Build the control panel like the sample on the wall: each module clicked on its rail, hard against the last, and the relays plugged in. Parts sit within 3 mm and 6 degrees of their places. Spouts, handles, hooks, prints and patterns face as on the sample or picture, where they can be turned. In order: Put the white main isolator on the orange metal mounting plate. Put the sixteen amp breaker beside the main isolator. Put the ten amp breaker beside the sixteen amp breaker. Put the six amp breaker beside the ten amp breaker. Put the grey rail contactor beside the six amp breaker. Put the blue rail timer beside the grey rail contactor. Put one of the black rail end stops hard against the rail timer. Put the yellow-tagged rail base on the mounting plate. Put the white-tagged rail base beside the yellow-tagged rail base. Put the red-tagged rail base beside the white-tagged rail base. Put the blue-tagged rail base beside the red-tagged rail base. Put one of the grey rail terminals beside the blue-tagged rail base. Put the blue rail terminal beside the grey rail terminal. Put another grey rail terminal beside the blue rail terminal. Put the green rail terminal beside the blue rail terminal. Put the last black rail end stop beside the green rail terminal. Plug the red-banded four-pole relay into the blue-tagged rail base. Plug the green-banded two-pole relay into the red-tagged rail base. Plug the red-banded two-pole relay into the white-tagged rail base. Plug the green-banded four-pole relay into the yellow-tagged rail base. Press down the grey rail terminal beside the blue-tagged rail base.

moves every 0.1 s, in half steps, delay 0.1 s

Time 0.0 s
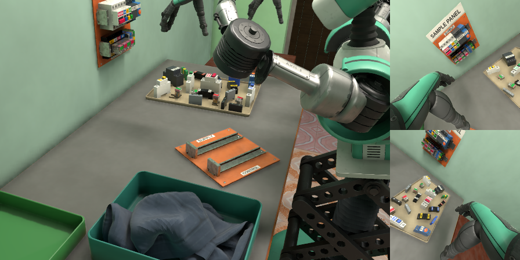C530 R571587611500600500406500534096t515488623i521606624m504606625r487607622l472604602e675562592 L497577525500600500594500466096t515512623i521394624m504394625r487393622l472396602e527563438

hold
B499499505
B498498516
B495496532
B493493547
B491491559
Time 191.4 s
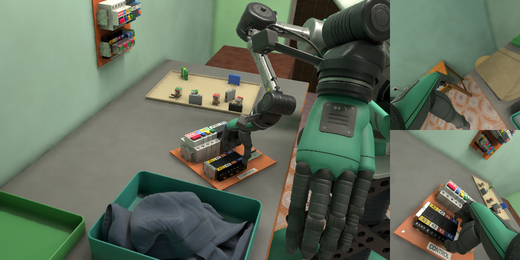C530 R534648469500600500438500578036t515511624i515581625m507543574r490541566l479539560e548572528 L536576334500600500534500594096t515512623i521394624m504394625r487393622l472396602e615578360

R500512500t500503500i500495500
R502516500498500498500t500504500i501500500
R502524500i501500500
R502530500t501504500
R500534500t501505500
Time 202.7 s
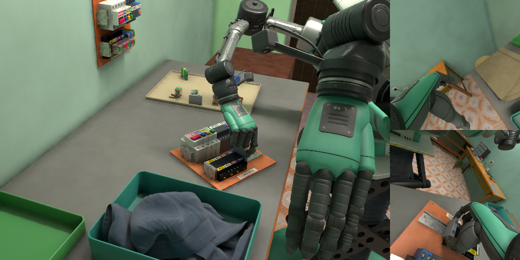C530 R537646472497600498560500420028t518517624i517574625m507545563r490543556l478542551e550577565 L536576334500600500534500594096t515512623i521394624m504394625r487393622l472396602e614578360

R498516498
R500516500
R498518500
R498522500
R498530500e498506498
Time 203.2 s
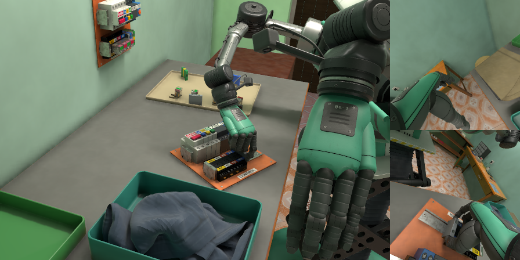C530 R537648472497600497560500420028t518517624i518574625m507545563r490543556l478542551e550579564 L537576334500600499534501594096t515512623i521394624m504394625r487393622l472396602e614578360

R498534500t499532491
R498532502
hold
hold
hold
R496528501
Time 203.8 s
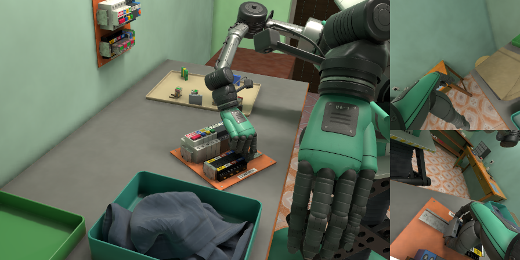C530 R538650471497600497560499420028t517516624i518573625m507545563r490543556l478542551e550579564 L537576334500600499534501594096t515512623i521394624m504394625r487393622l472396602e614578360

R496530501
R496532501
hold
R496528501
hold
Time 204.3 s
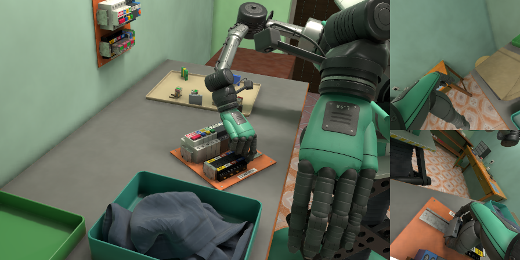C530 R538651471497600497560500420028t517516624i518573625m507545563r490543556l478542551e549579564 L537576334500600499534501594096t515512623i521394624m504394625r487393622l472396602e614578360

hold
R497522504t500525495i501477495r500501500
R499516504t499520497i499483497
R499510504t499516498i499486498
R500504502t500513498i500489498
R498502502t500510499i500490499
R498498500t500509499i500492499
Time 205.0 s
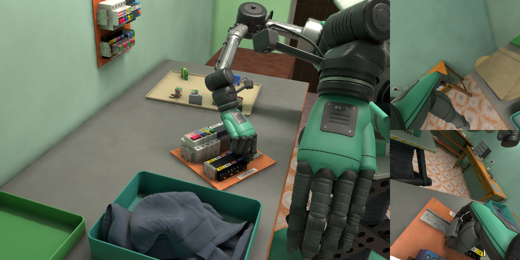C530 R538651472497600497560500420029t515516624i516575625m507545563r490543556l478542551e550579565 L536576334500600500534501594096t515512623i521394624m504394625r487393622l472396602e614578360

R498496500t500507499i500492499m500500501l500499501
R498494500i500493499m500499501r500499501
R498494500t500506499m500499502l501499502
R498492500i500494499m500499502r500499502
Rt500505500m500500502
Rm500500502r500499502l500500501
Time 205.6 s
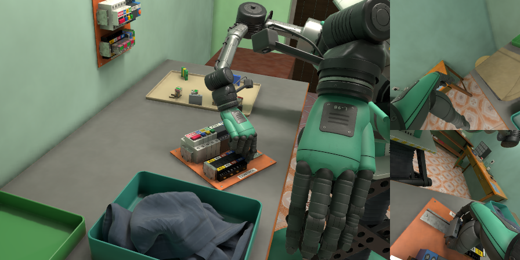C530 R538650472498600498560500420029t515516624i515575625m507544565r490542558l479541552e550579565 L536576334500600500534501594096t515512623i521394624m504394625r487393622l472396602e614578360

Rm500500502l500499501
Ri500494499l500499502
Rt500504500i500496500l500500501
R498494500t500501500i500498500l500501500
R498490500t500499500i500501500m500500499l500501499
R498480500t500498500
R498466500t500498500i500502500e504480501
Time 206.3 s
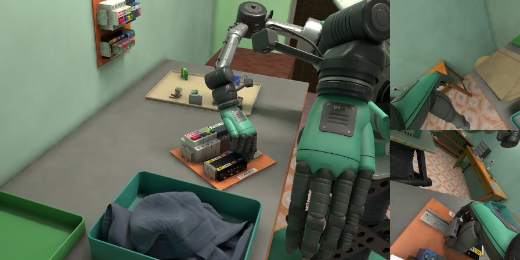C530 R538648472497600498560500420031t516515625i516577626m507544566r490541559l478541553e550578565 L536576334500600500534501594096t515512623i521394624m504394625r487393622l472396602e614578360

R500444500t500497500i500502500e508468503
R501426506500502500500t500494500i500506500m500500501r500500501l500499501e512466512
R498424536500518500500t500493500i500508500m500499504r500500502l500500502e529468549
R493434572502536500500m500500506l500500503e548466582
R492462602502548498500m500500506r500500502l500500503e570476606
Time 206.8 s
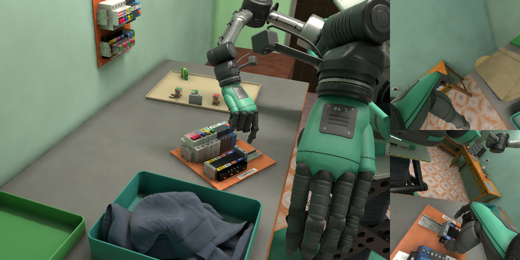C530 R537631479496600498549500413042t516508625i516585626m507543569r490541561l478541555e557569575 L536577334500600500534500594096t515512623i521394624m504394625r487393622l472396602e614578360

R492484616500556498500t499499500m500500504r500500502e585490613
R493498620500560498500l500500502e596512610
R493498620502562500500m500500501r500500502e606520600
R497502621502562498500r500500502l501500501e612536588
R499498619500562498500m500500501e613562577
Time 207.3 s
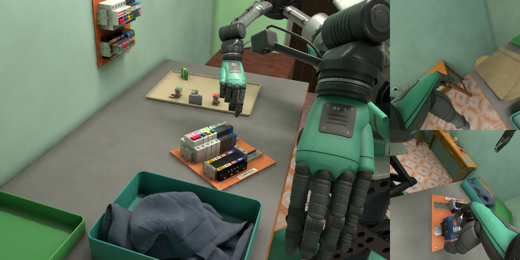C530 R535629512497600499495499400043t515507625i516586626m507544574r490541564l478541558e583573603 L536576334500600500534500594096t515512623i521394624m504394625r487393622l472396602e614578360

R501500622502562498500r500500502e616582563
R501500624504564501500i499500500l500499501
R503500624502564500500r500499501
R505500624502564498500r500499501
R507500625502566498500
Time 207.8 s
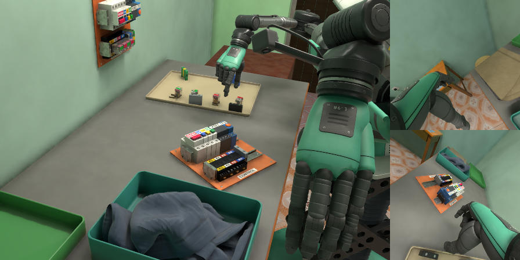C530 R536629544498600500440499420043t515507625i515586626m507543574r490540566l478540559e615597614 L536576334500600500534500594096t515512623i521394624m504394625r487393622l472396602e614578360

R509500625502566498500
R513500625502566498500e578556478
R515500626502566498500e571550475
R517500624502566498500e563536475
R521500625502566498500e554526476
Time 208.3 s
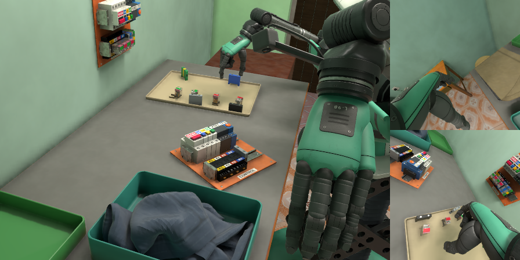C530 R540629577499600500405499469043t515507625i515586626m507543574r490540566l478540559e637612609 L536576334500600500534500594096t515512623i521394624m504394625r487393622l472396602e614578360

R523500625502568498500e546518479
R525500625502568498500e537512482
R527506624500566498500e533510483
R529514614500562498500e527504486
R522538580502544498500e525504486
